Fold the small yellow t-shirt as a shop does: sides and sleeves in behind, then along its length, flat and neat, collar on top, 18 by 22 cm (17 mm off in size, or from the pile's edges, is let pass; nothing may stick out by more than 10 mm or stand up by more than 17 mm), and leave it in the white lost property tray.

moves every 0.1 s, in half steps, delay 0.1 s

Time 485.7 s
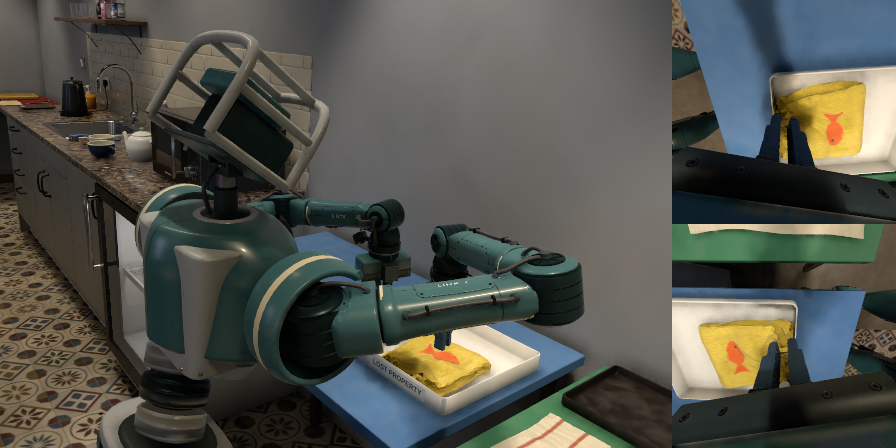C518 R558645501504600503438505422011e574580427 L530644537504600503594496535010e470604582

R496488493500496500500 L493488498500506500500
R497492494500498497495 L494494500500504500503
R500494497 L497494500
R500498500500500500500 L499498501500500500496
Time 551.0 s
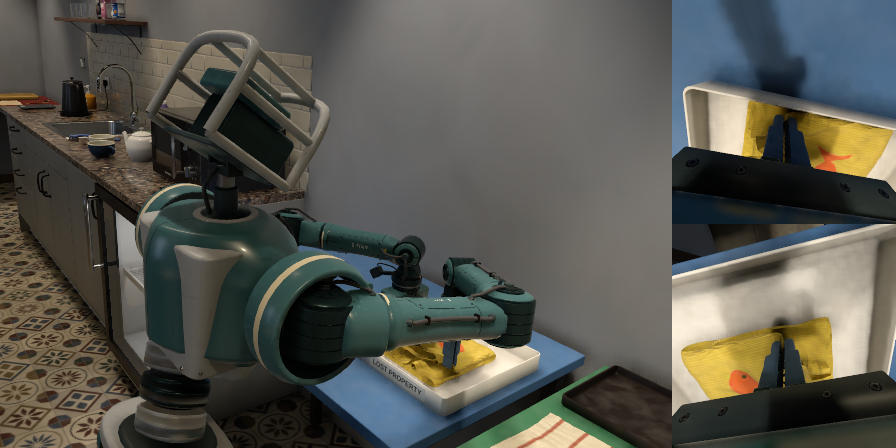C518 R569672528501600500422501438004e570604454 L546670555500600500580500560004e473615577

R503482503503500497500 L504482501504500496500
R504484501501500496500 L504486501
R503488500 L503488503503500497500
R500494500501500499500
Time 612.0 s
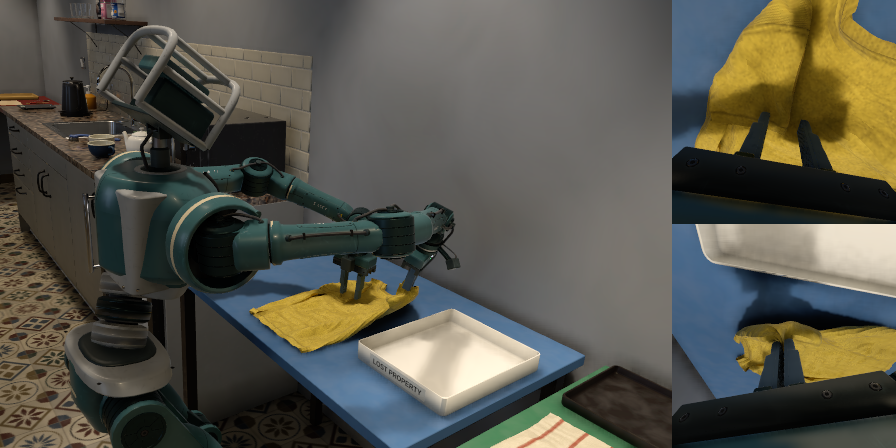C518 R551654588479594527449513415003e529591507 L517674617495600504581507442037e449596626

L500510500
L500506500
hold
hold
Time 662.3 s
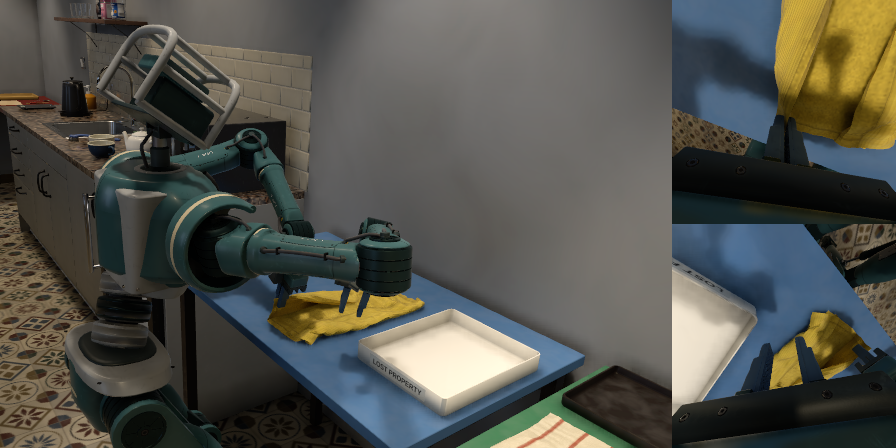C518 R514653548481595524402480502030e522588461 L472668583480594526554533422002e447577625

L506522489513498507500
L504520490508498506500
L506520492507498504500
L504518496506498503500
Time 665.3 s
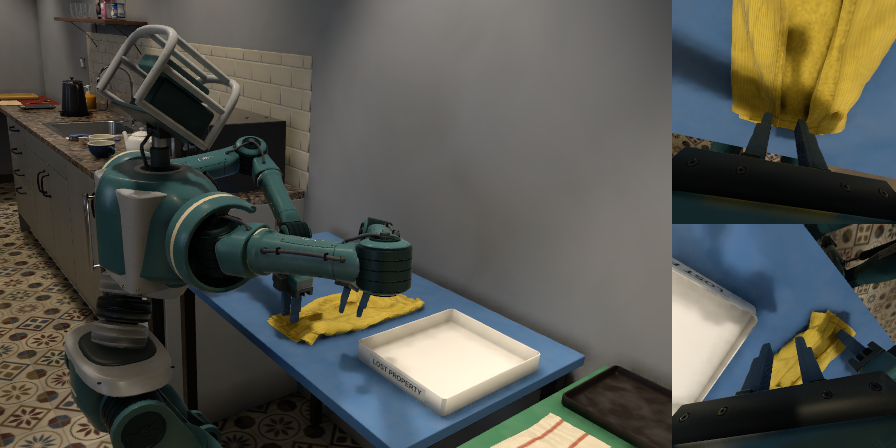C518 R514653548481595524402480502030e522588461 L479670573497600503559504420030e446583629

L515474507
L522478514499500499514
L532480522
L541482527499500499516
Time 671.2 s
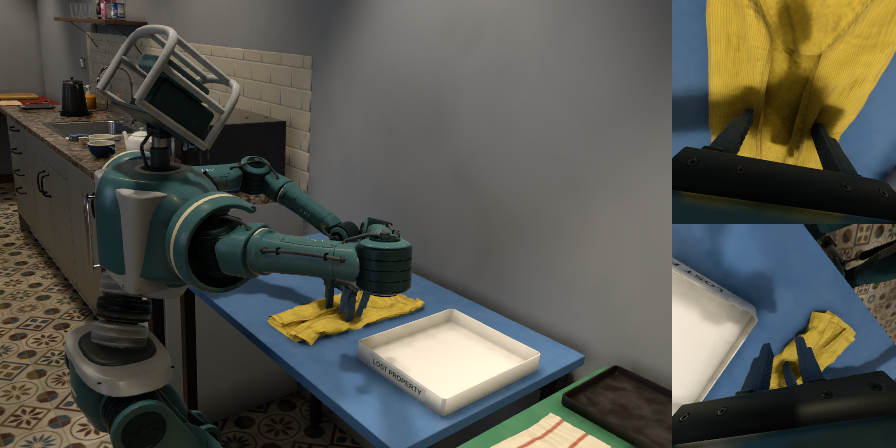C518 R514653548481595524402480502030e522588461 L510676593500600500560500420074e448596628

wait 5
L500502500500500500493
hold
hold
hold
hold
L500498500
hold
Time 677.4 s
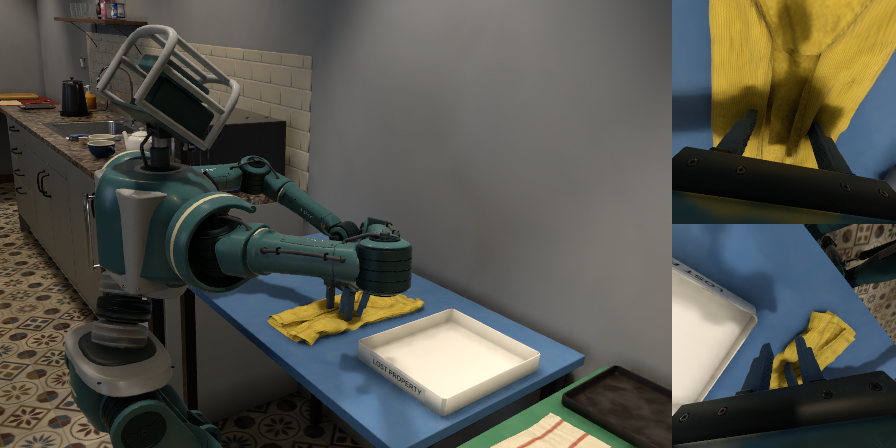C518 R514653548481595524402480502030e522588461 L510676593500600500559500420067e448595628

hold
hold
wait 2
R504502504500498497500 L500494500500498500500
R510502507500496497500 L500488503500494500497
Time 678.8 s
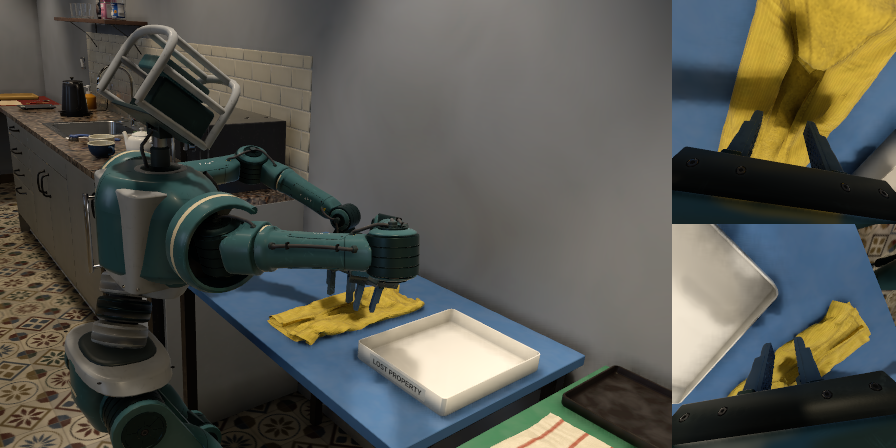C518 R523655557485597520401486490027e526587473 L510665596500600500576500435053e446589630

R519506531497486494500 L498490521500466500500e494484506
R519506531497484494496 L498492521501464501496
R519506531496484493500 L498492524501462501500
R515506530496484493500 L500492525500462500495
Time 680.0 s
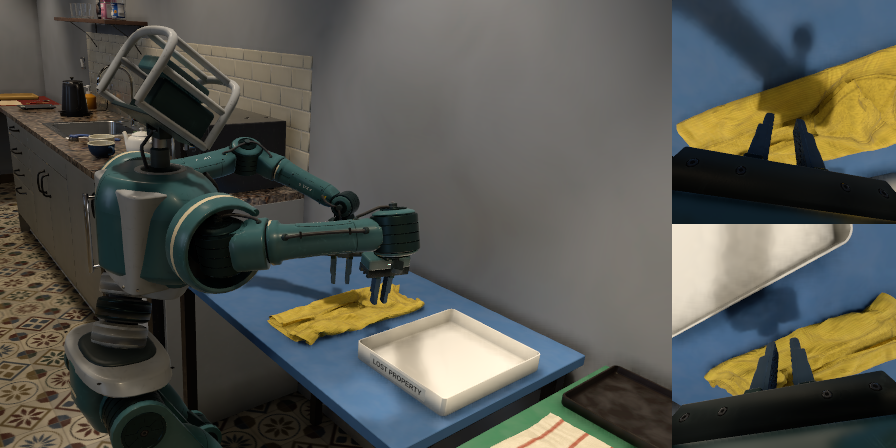C518 R533660576493599508410497457017e529587499 L510661611500600500599500511025e442585635

R511516534496486496500 L508508523500464500500
R509516533496488496497 L508510520501468501497
R508516528496488496500 L508510517501470501500
R508516526496490496500 L508510517500472500497
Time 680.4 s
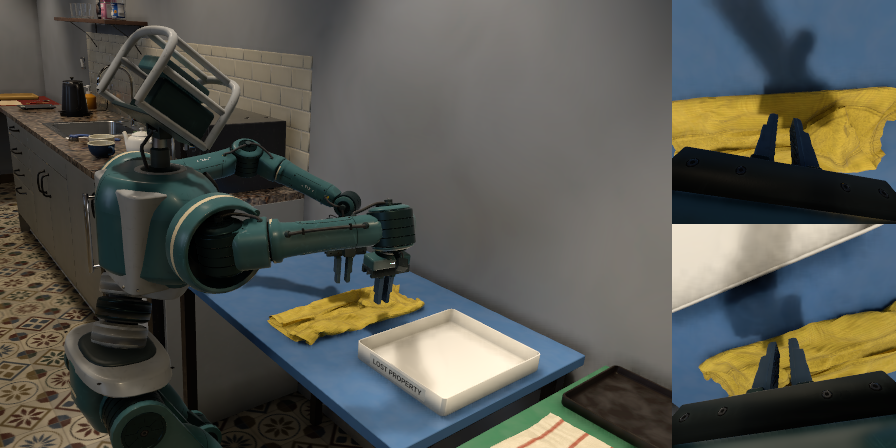C518 R535663583496600504414499449014e529588509 L511663616500600500593500536017e442586635

R507514524496492496500 L508510517501476499500
R504512521497492497500 L507510516501478499500
R503510517499492496500 L507508513500482500500
R504508513499494496500 L506506509500486500500
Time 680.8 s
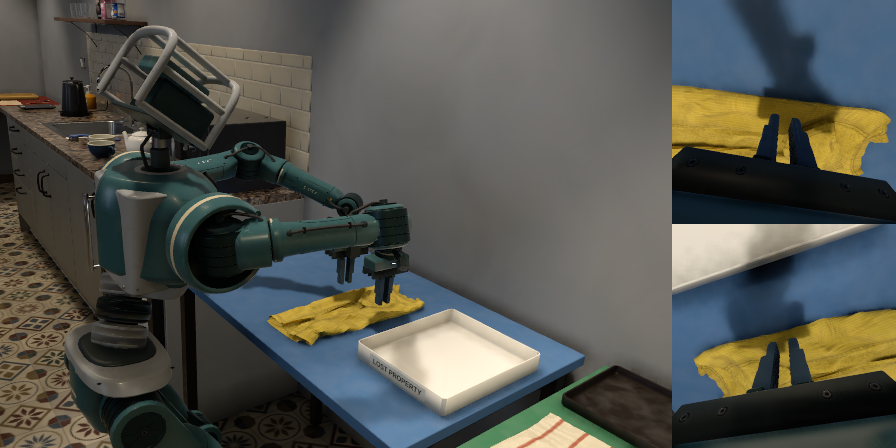C518 R537666588498600501418499443014e527590516 L513665619500600500585500553014e443587634

R503508511 L504504507500490500500
R501506507500498500500 L503504503500494500497
R501502504500498500500 L501502501
R501500501
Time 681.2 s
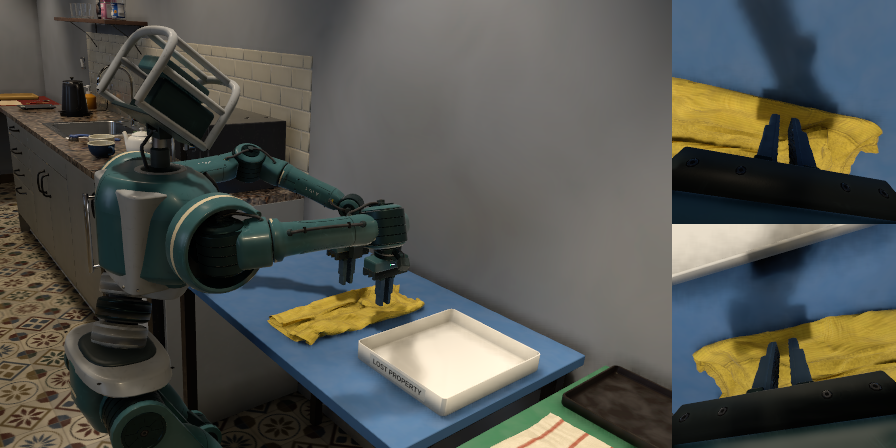C518 R537667591500600500420500440014e526591519 L514666621500600500581500559011e444589634

hold
hold
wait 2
R503504497 L500504503
R506506497501500501500 L500508506499500499500
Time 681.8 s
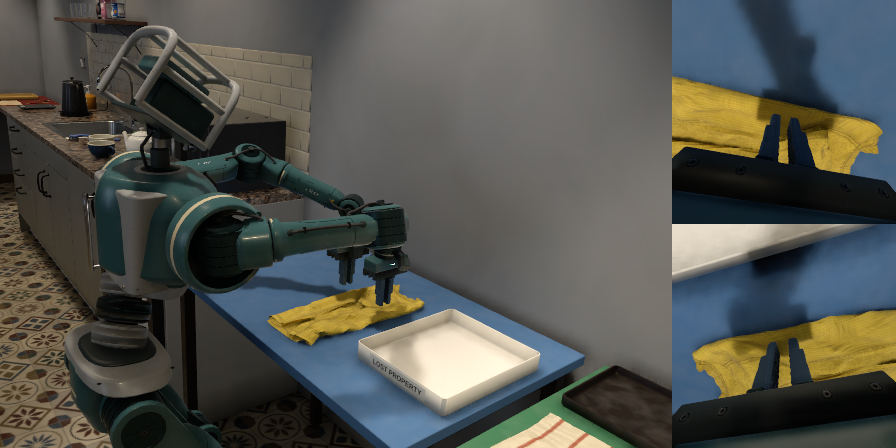C518 R537667591500600500420500440014e526591519 L514666620500600500581500559011e444589633

R509512497 L500512508
R510514499503498503500 L500516508496500499500
R510520499504498504500 L501520510494500497500
R508524500504498504500 L503524509
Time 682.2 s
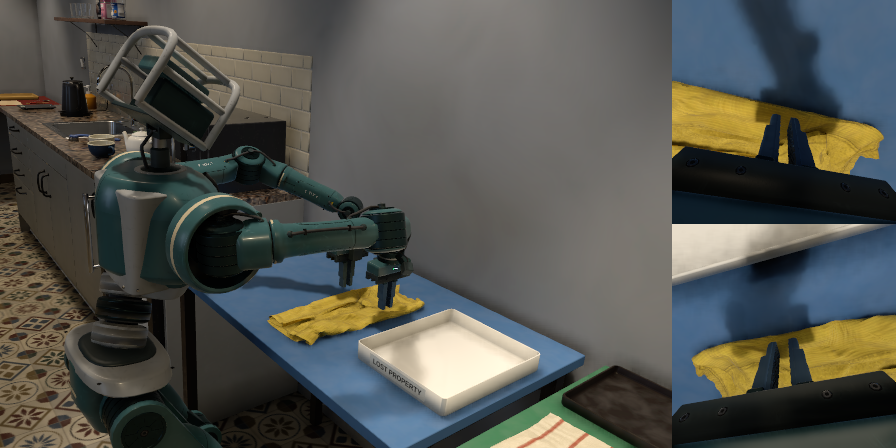C518 R539670590499600502420500439014e527593518 L514669622501600498580501559011e443590634

R506526503503498503500 L503526506497500497500
R503526506e497510508 L504526501
R500524506501500501500 L504522499
R497518506 L504518496
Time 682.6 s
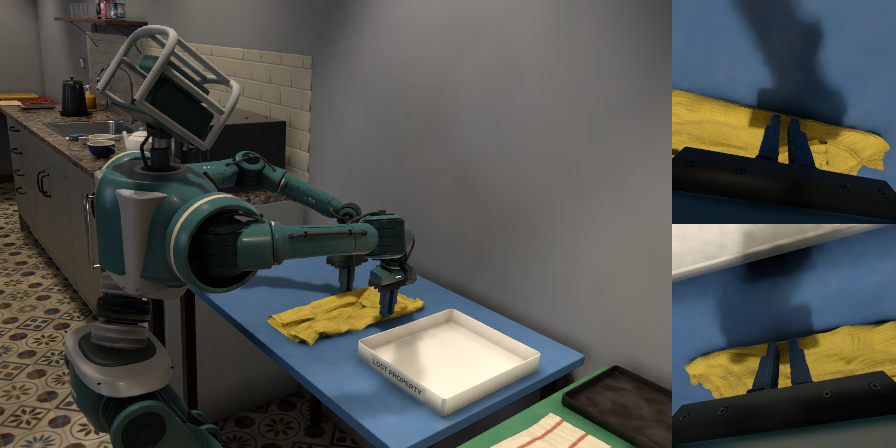C518 R540675591497600503421499439014e526597519 L515674623502600496580501559011e443594635

R499514504 L506514497
R497510506500500500497 L503512497
hold
hold
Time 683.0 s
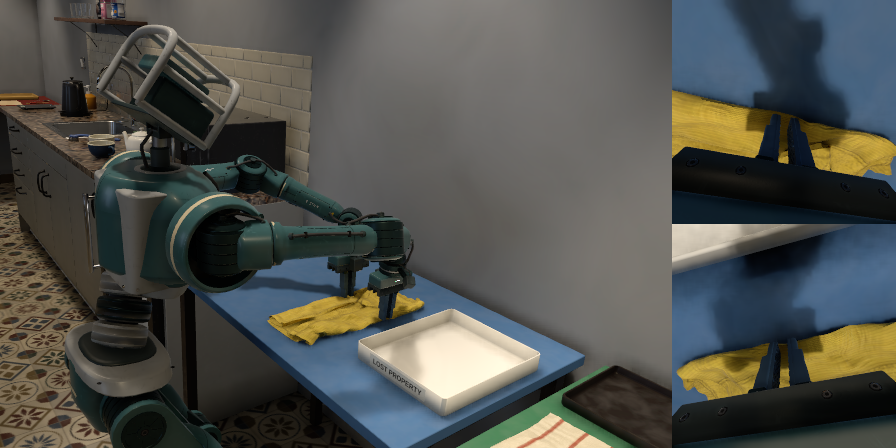C518 R539678592496600504421499439011e526598520 L516677623502600496580501559011e444596633

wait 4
R500502500 L500502500
R500506500 L500504500
R500508500 L500506500
R500508500 L500506500499500501500
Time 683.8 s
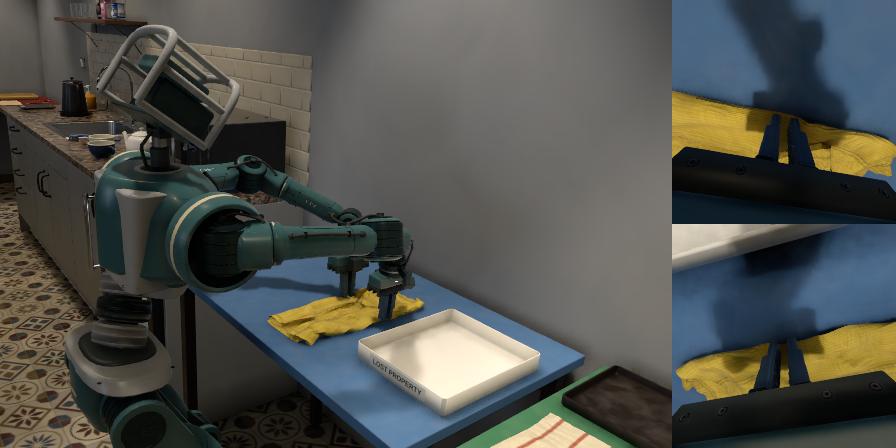C518 R539678592496600504421499439011e526599520 L516677622502600496580501559011e444596633

R500508500 L500506500
R500510500 L500508500
R500510500 L500508500500500500500
hold
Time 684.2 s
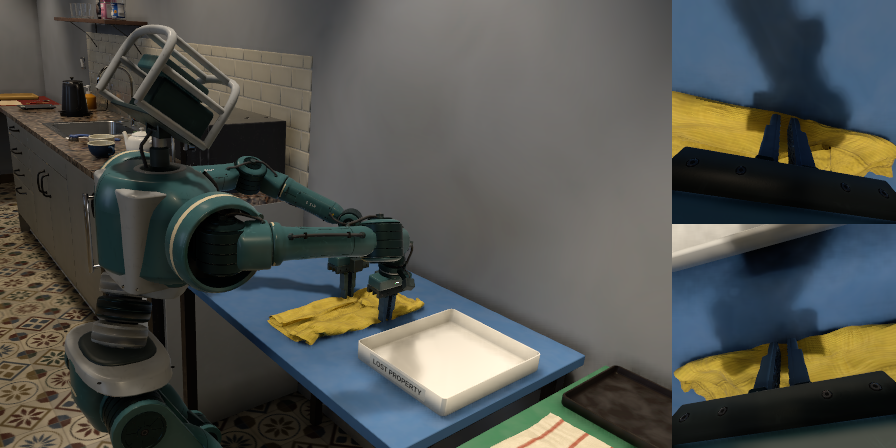C518 R539679592496600504421499439011e526599521 L516677622502600495580501560011e444597633

R500510500
hold
hold
R499510499497500500511 L499508499500500500511
R494510497 L494508497
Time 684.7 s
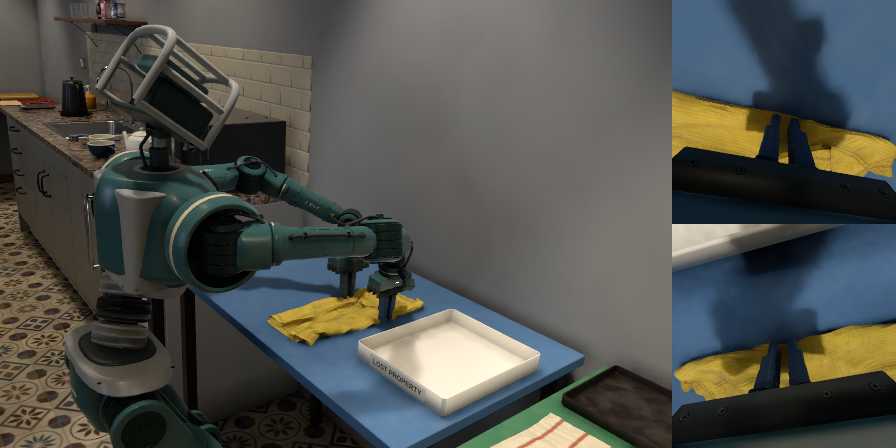C518 R539679592496600504421499439012e526599521 L516677622503600495580501560011e444597633

R492510494497500500517 L492508494499500501520
R489510491 L490508493
R490510490500500500514 L490508493499500501513
R490508490 L487508493
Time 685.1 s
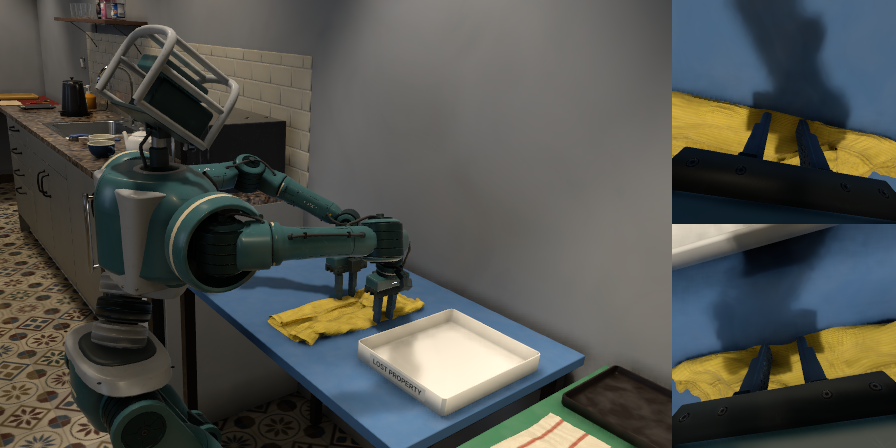C518 R538679591497600503421499439036e526599520 L514677621503600495580501560037e443596634

R490508490499500501513 L487508493500500500513
R490510490 L489508491
R490510490499500501513 L490508493500500503514
R489510489 L487510493
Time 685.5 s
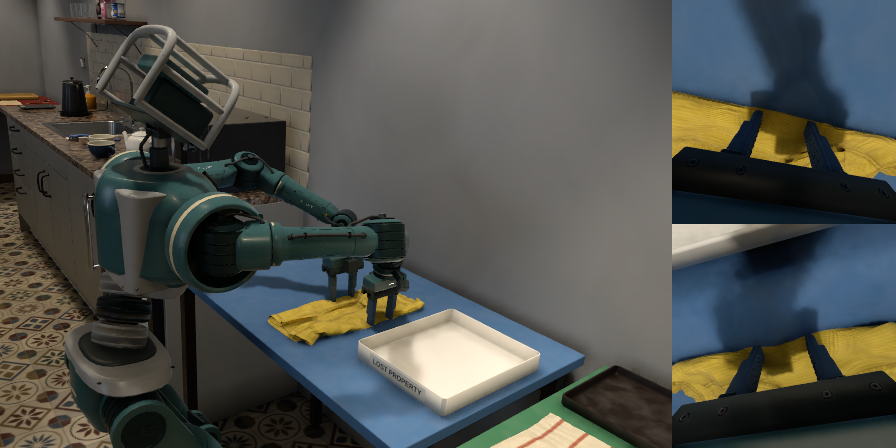C518 R536679589496600504421500439058e527598518 L512677619503600495580500560058e442595636

R490510490497500500514 L487508493499500501513
R489510489 L487508493
R489510489499500501514 L489510494499500501513
R489510489 L489510491500500503500
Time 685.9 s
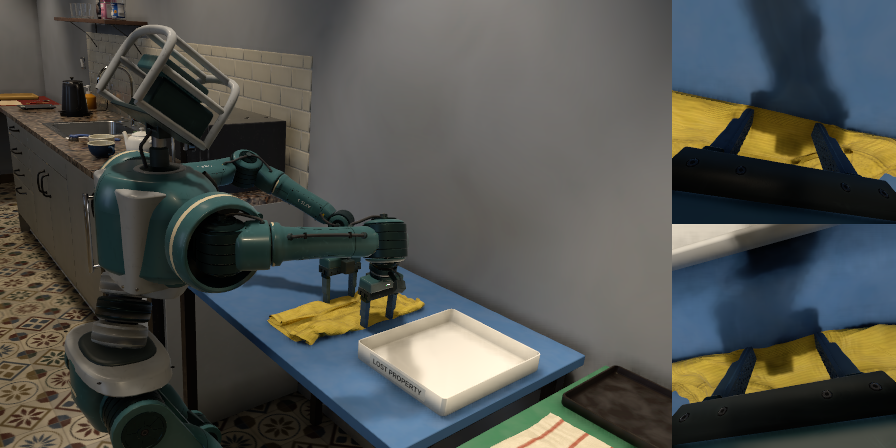C518 R534679588497600504421500439080e527598516 L510677618503600495580500560079e441594637

R490510490499500501513 L489508491500500503514
R490510490 L487508490
R489510489496500501513 L487510493499500501513
R489510489 L487510493
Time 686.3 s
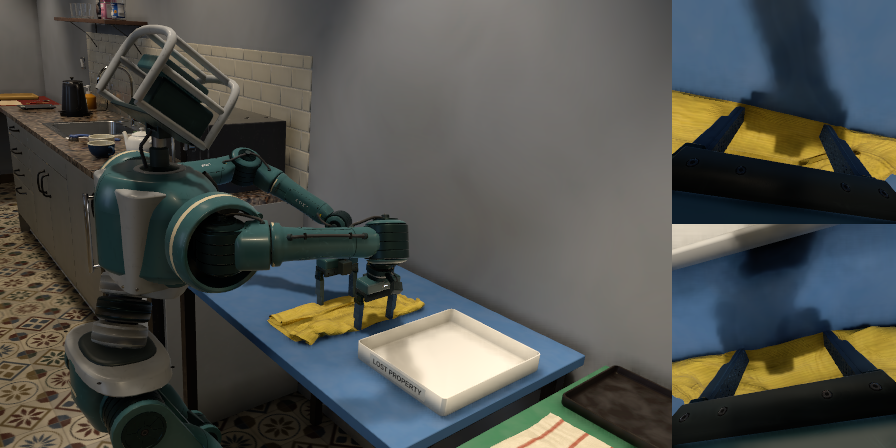C518 R532679586497600504421500439101e528597514 L508677616503600496580500560101e440592638

R492510491 L489508494
hold
hold
R497510494
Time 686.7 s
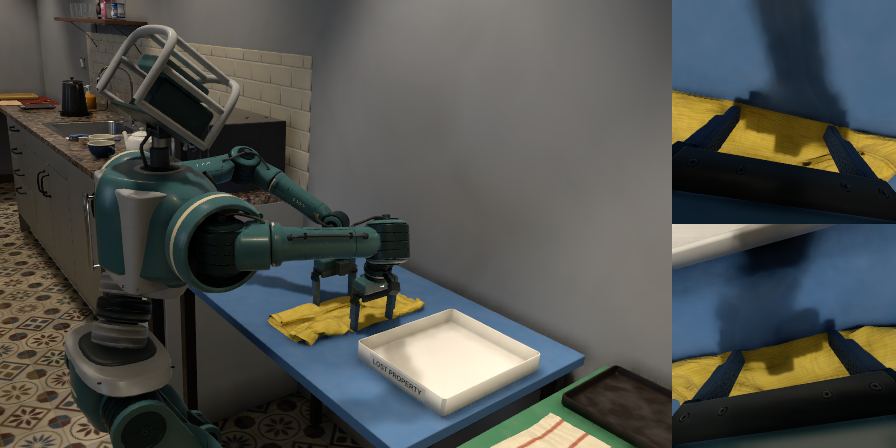C518 R530679585497600504421500439107e528597513 L507677615504600496580500560107e439592639

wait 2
R499506496 L499506499
R499502496497500503497 L499502499499500504497
R499496496 L496496499
R499490496 L496490499
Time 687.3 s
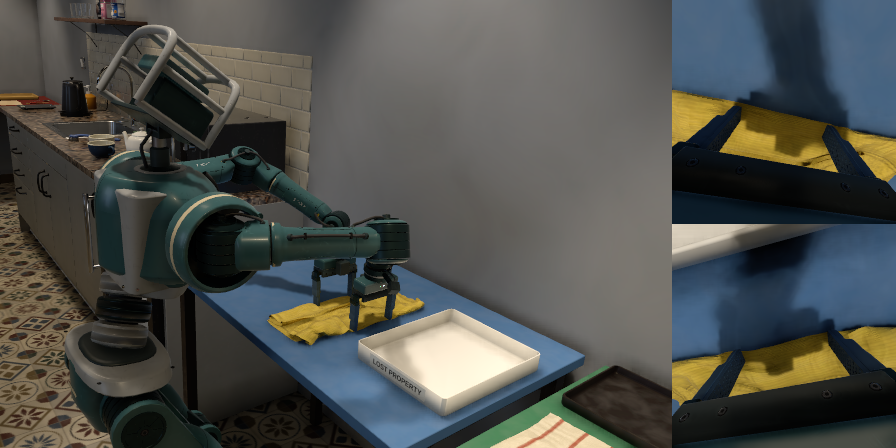C518 R530679585496600504421499439104e528597513 L507677615503600495580501560104e440592639

R499484496 L497484500
R500480497499500501497 L500482500499500501497
R499480496 L500482500
R496482493499500501481 L496484499500500500481
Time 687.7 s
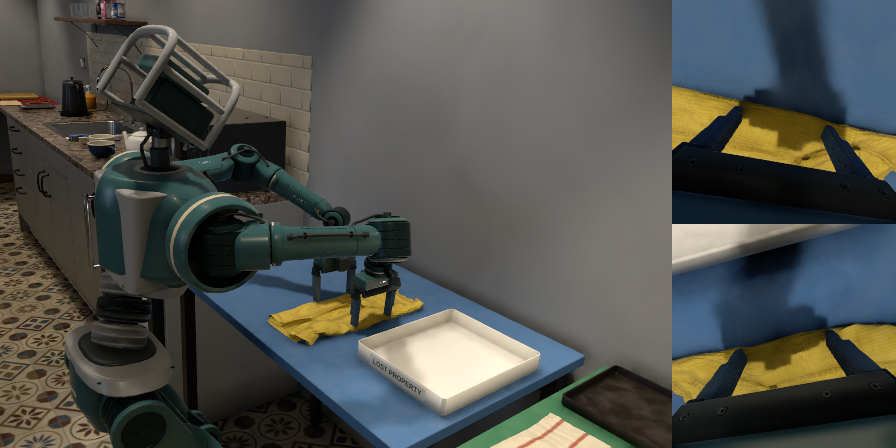C518 R530676584496600503421498439101e528596512 L506674615501600495580502560101e439590639

R490482490 L489484494
R486484486500500500469 L482484490501500501469
R482486481 L476486487
R481492477500500500468 L475490486500500500468
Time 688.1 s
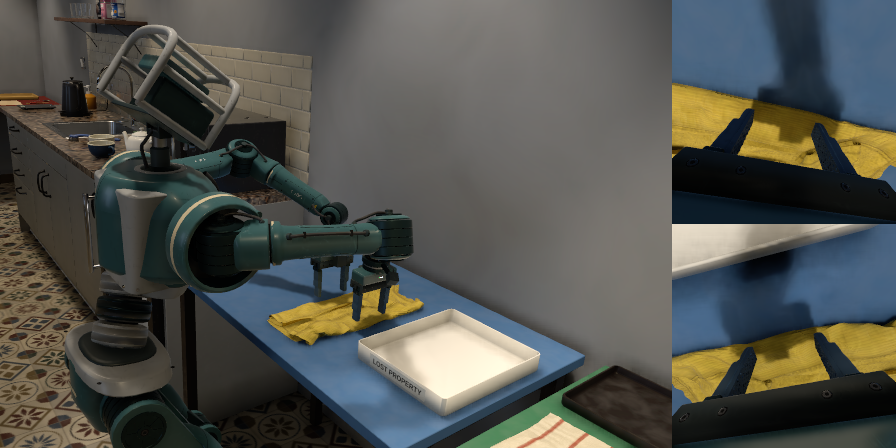C518 R528672582495600502421498439070e529593510 L503670614501600495580502560070e438587640

R479498479 L473498484
R478506480500500500467e502492484 L475506486500498500468
R478512483 L476512484
R482516484500500500475 L480514486499500501475
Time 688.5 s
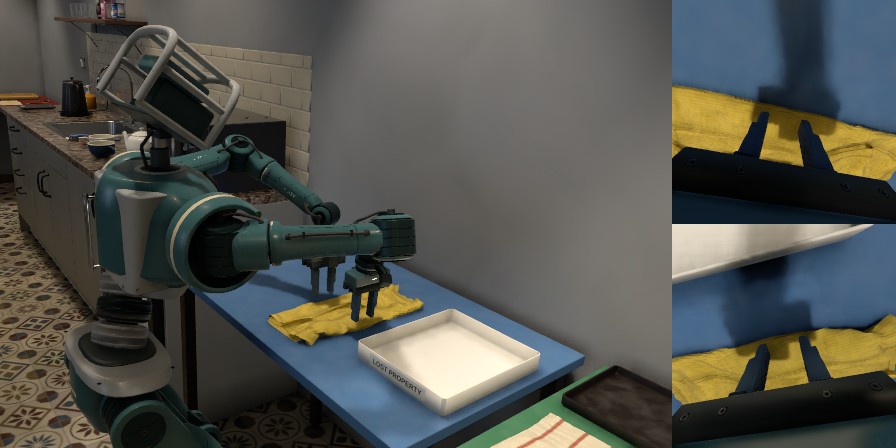C518 R523672577496600503421498439034e529592505 L498670611501600495580502560034e435585642

R487518490 L487516490
R493518496499500501492 L493518496500500500492
R496518501 L497518497
R496516504 L500518497
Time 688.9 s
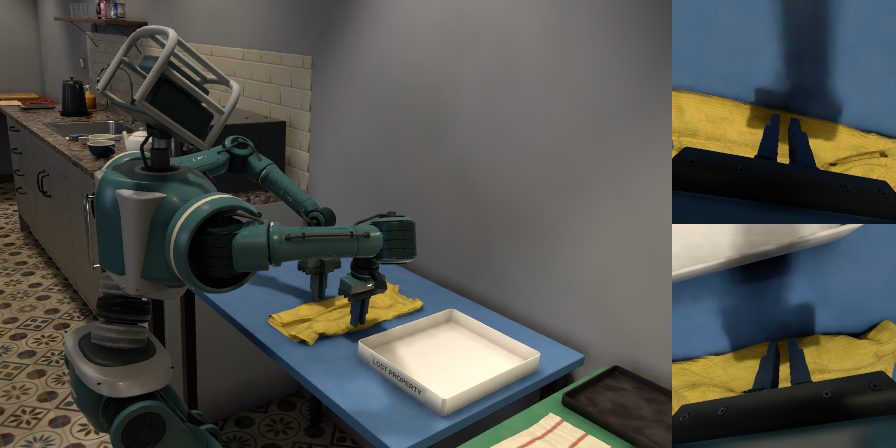C518 R521675576495600502421497439013e530593504 L495674609501600495580502560013e435585642

R496516504 L503516497
R496514504 L500514497
R497510503 L500510497
R499504501500500500497 L500506500500500500497
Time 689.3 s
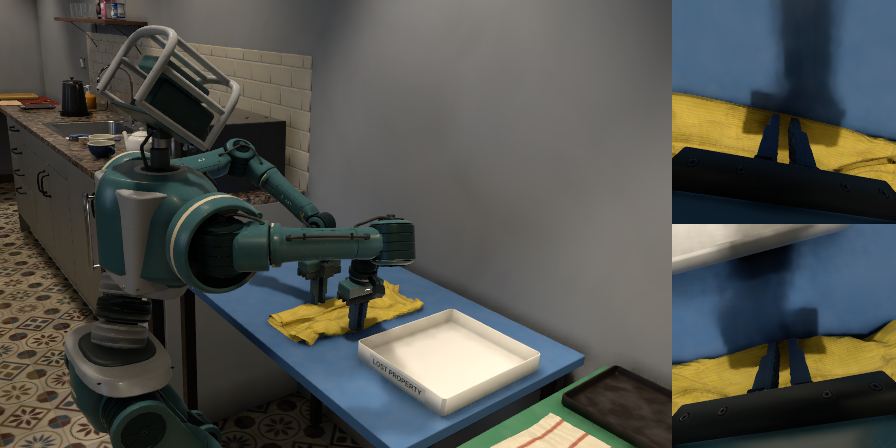C518 R520678577495600502421497439013e529595506 L496677608501600495580502560013e436587642

R500502500500500500509 L500502500500500500509
hold
hold
hold
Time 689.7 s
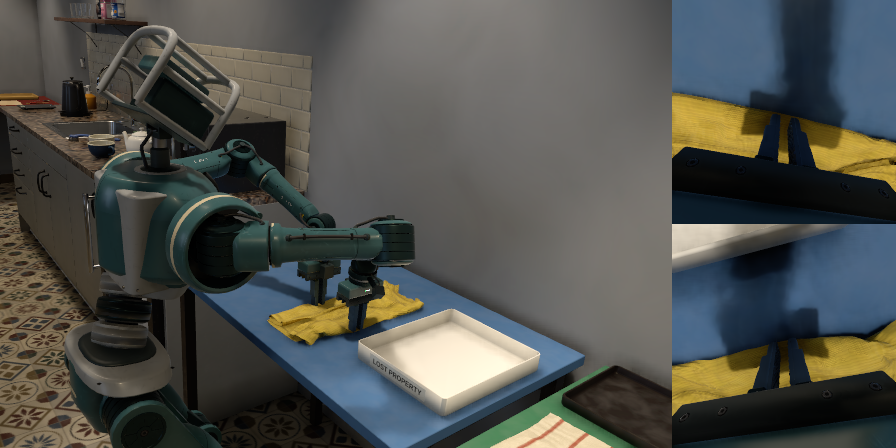C518 R520679577495600502421497439012e529595506 L496677608501600495580502560012e436588642

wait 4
R500504500 L500504500
R500508500 L500506500
R500510500 L500508500
R500510500 L500508500
L500508500
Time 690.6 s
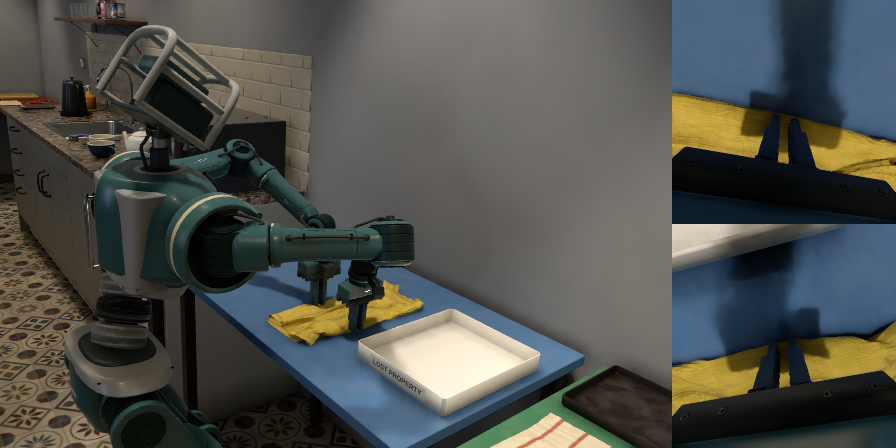C518 R520679577495600502421498439012e529595506 L496677608502600495580502560012e436588642

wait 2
R499510499500502500510 L499508499500502500510
R496510499503502497500 L497508497
R493508496504500496521 L494508494501502499521
R492508494 L492508494
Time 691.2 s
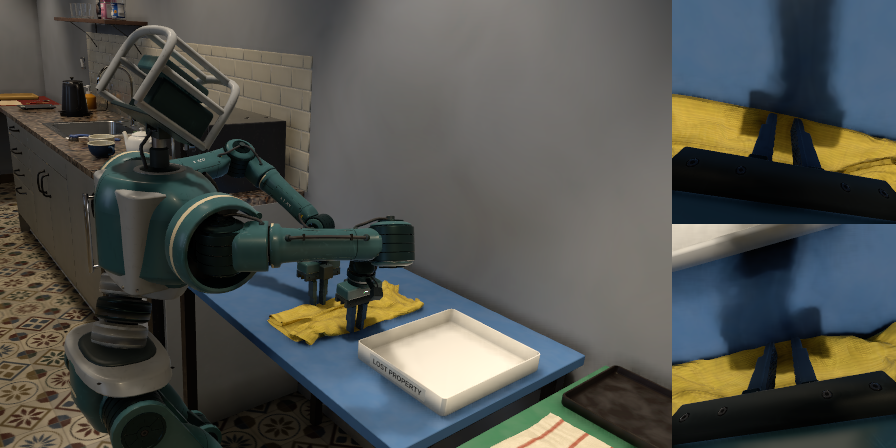C518 R519679577497600504421500439024e529595506 L495677608502600495580501560024e436588642

R490508493500500500515 L492508494500500500515
R489510491 L490508493
R489510489500500500514 L489508491500500500514
R489510489 L487508493
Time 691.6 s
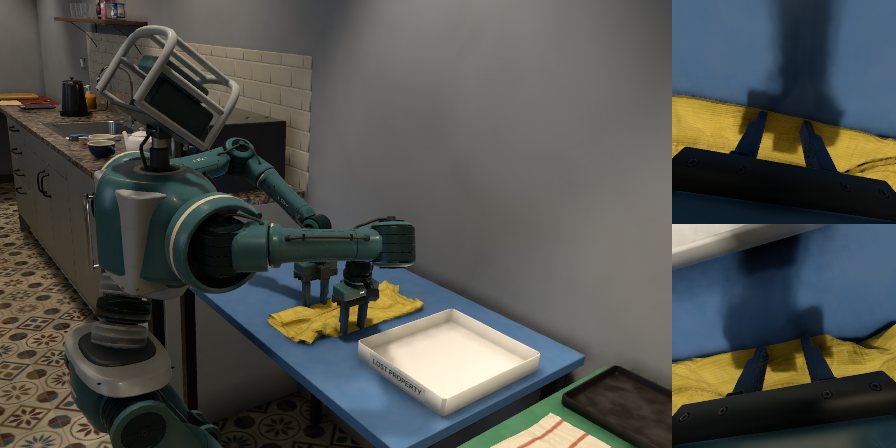C518 R517679576498600505421501439047e530595504 L494677606503600496581500559047e435587642

R489510489499500501513 L487508493499500501514
R489510489 L489508491
R489510489499500499513 L489508491501498501514
R489508489499500499500 L489508491
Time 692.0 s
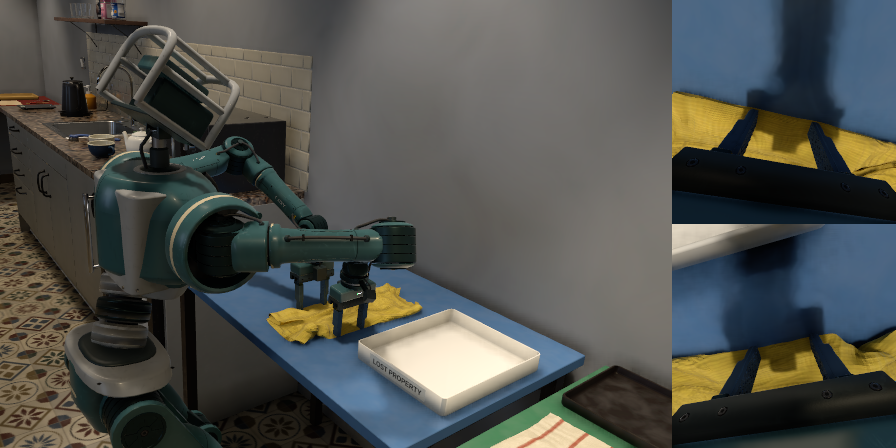C518 R515679574497600505421501439068e530595503 L491677605503600496581500559069e435586643

R489510489499500501514 L490508493499500501513
R489510489 L489508491
R487508490500500500514 L487508493499500501513
R487508490 L487508493
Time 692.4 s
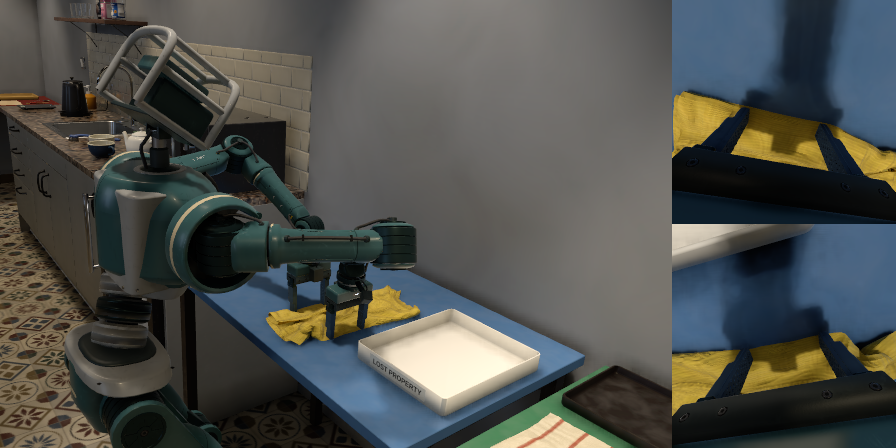C518 R513679572497600505420501439090e530595502 L489678603504600496580500559090e434585643

R489510489500500500514 L487508493500500503514
R489510489 L489506491500500503500
R490510490 L490508493
R493510493 L493508496
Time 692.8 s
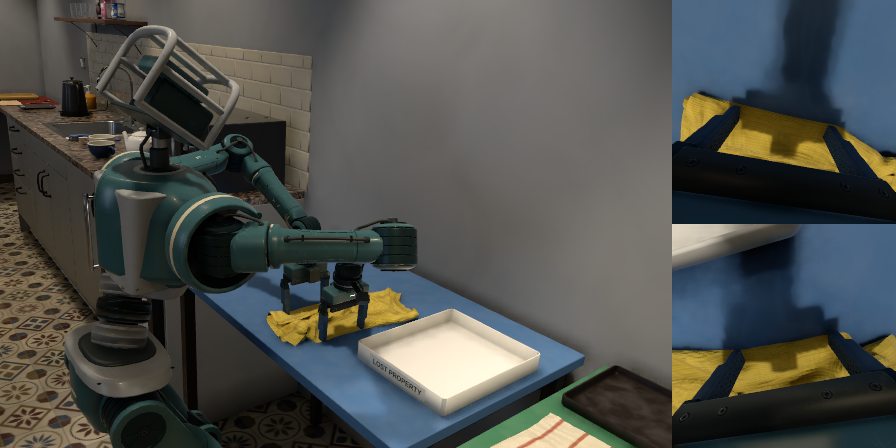C518 R511679571497600506420501439107e530595501 L487678601504600496580500559108e434584643

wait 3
R500508497
R501508499
R503508500
R506506503
R510506504499500499500
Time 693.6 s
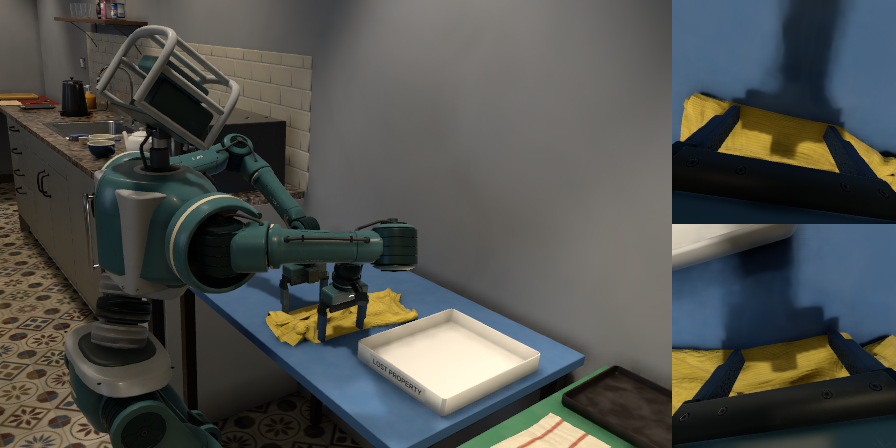C518 R511679570497600505420501439108e530595500 L487678601504600496580499559108e434584643

R511508506
R513506507
R517506512
R520506514499498499500
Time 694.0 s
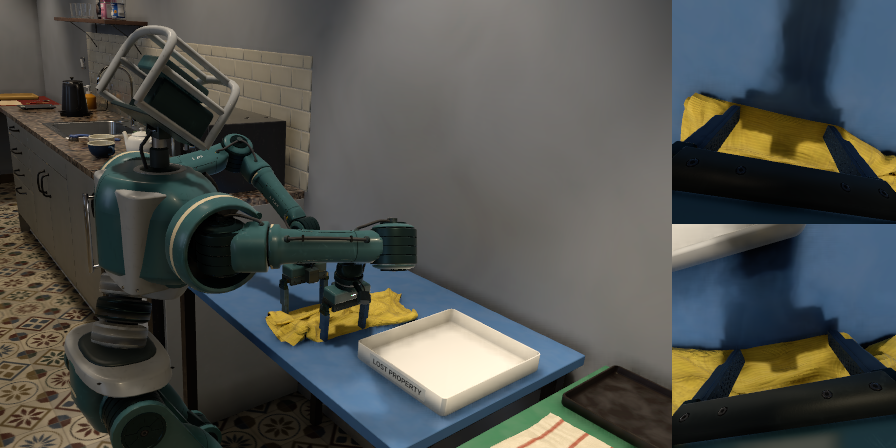C518 R512679571497600505420501439108e530595501 L487678601504600496580499559108e434584643

R520506514
R518506513
R518506510
R518506510
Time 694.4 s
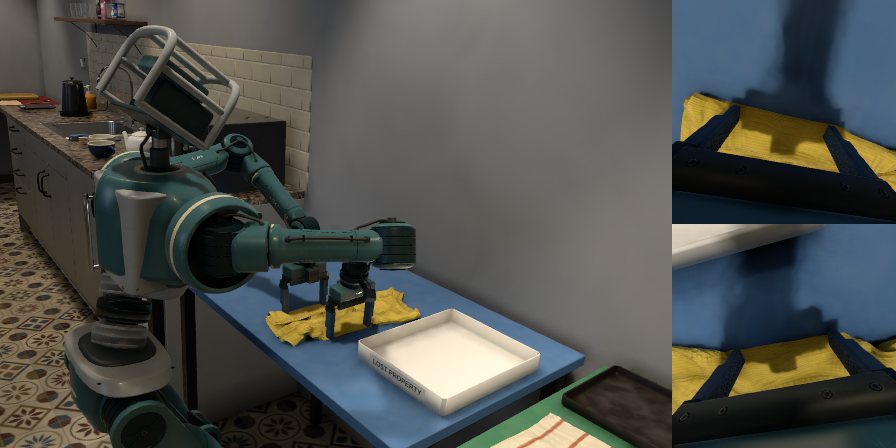C518 R516679574498600504421501439108e530596503 L487678601504600496580499559108e434584643

R518506513
R520506514
R517506512
R514506509
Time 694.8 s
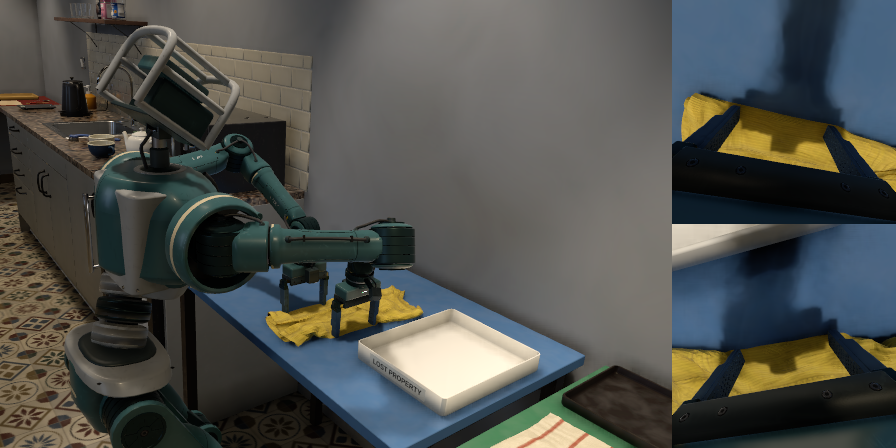C518 R519679577498600504421501439108e530596505 L487678601504600496580499559108e434584643

R513508507
R510506507
R507506504
R506508503
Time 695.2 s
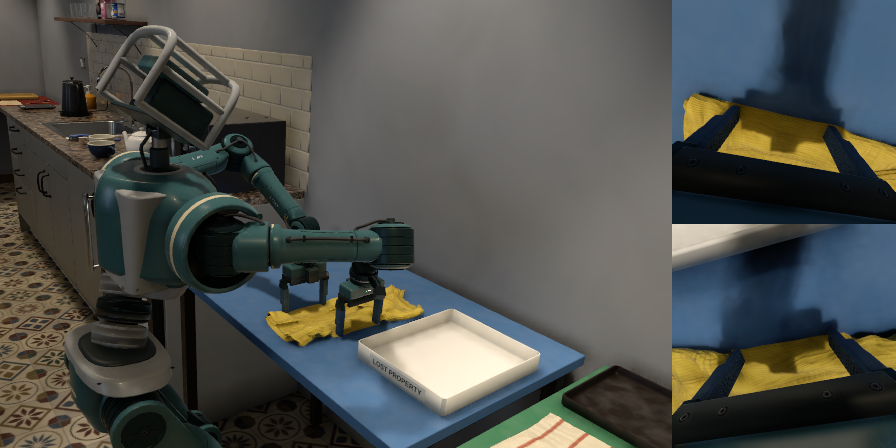C518 R522679578498600504421501439108e529597506 L487678601504600496580499559108e434584643

hold
hold
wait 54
R503502500497500500497 L499502501500500503497
R503498500 L499498501
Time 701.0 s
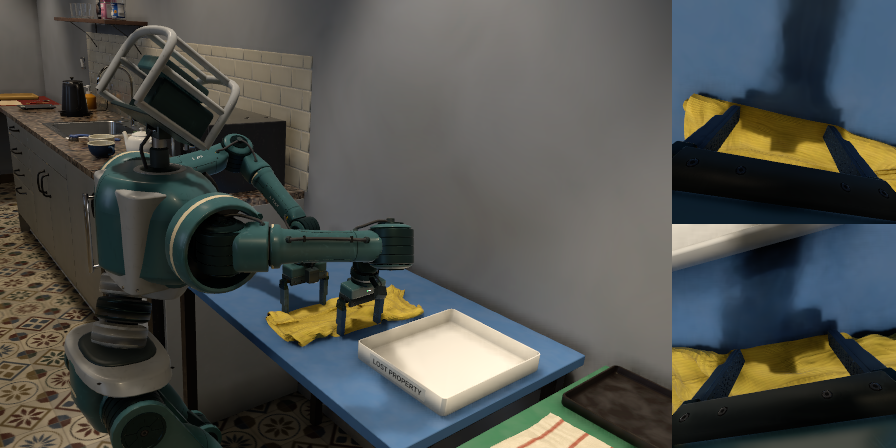C518 R522679579498600504421501439108e529597507 L487678601504600496580499559108e434584643

R501488501500500500497 L499488501499502501497
R500478500500500500495 L500478500500504500495
R500472500 L500472500500504500500
R499472499500500500494 L500472497500504500494
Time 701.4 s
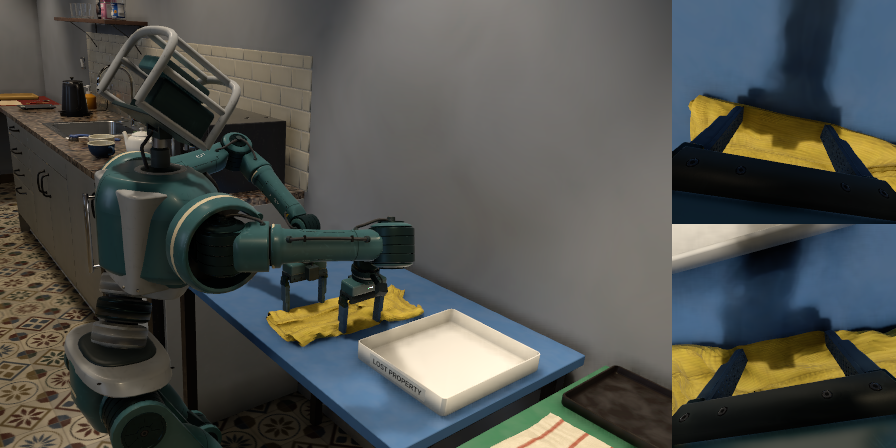C518 R522677579498600504421500439100e529596506 L487675601503600496581500558100e433583643

R497470497 L499472499500506500500
R492470494499500499493 L496470496501510501493
R479470487497500497500 L492468491504510501500
R469470480497500497493 L486468486504512501493
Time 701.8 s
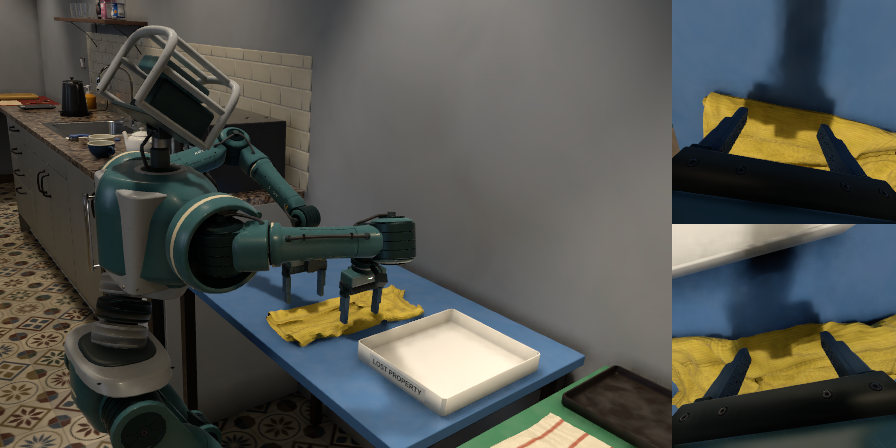C518 R522671578498600503421500439087e530593505 L486669601502600496584500554087e432580644

R458470471497500497500e500472480 L480468480504512501500
R450472468497500497493e499472484 L478470477504512501493
R444478465e499478484 L475476474504512501500
R445486464497500497493 L475484471501514501493
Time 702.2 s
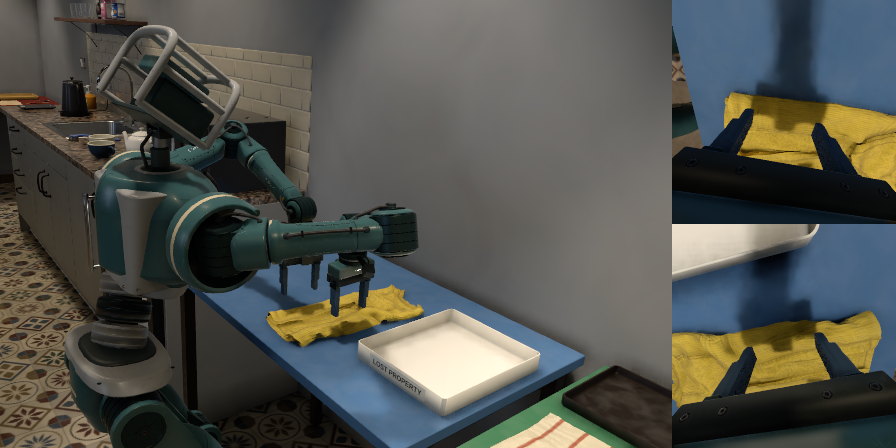C518 R513664573500600502421501439073e529588502 L482662597501600499588499547073e431574642

R448492467 L478490474501514501500
R452496471499502499493 L478498477501512501493
R454500473 L478500477501510499500
R455502474500502500495 L478502477501508499495
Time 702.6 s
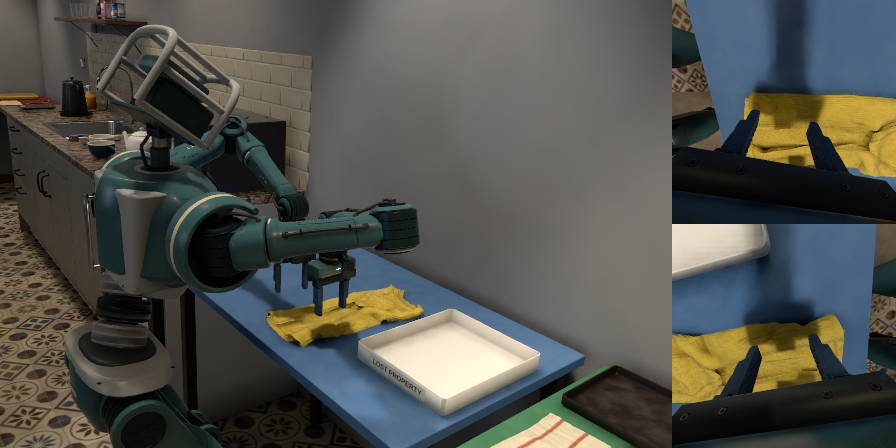C518 R503662566502600501421502439058e529585499 L477660592501600501592499539058e432572641

R458504477500502500500 L480502480500508500500
R461504480500502500496 L482502481500508500496
R465504481500502500500e500496503 L483504483500506500500
R468504484500502500500e500496506 L485504484501504499500
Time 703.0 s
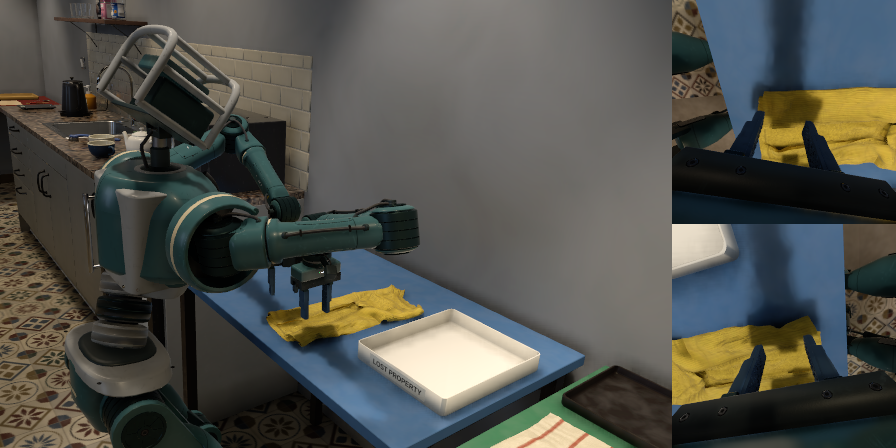C518 R494663561503600501420503440049e529586499 L473660587501600501594498533049e432571640

R472504485e500498506 L487504487500504500500
R476506487500502500497e500500506 L490504490500504500497
R485506490 L492504491500504500500
R490502496 L494504494
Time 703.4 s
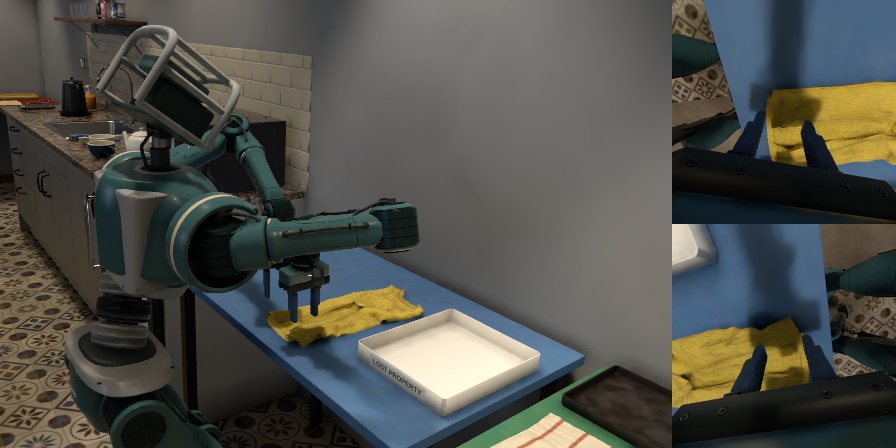C518 R488663558503600501419503441046e529585500 L470661585502600502595498530046e433570639

R494502497
R497500500
hold
hold
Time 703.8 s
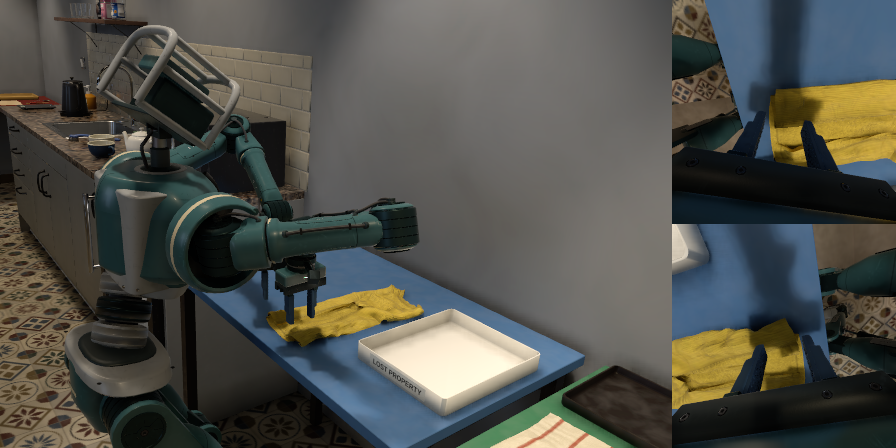C518 R486664557503600501419503442046e529585501 L470662584502600502596498529046e434571639

R500502500 L499502499
R499504501 L497504500
R494510503 L496510501500502500500
R493514504501500499500 L494514503500504497500
R491518506 L493520504
